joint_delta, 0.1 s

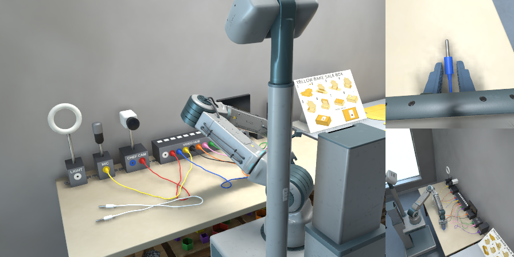R joints -31 61 -79 129 61 36 22, 367 -285 15, -12 -48 -87, -96 27 -1, 22. Torso joints 420. Base. Camera -633 593 703, 86 -37 -35, -41 -91 -6

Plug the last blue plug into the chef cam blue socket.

R501501501500501499500478 B500500500
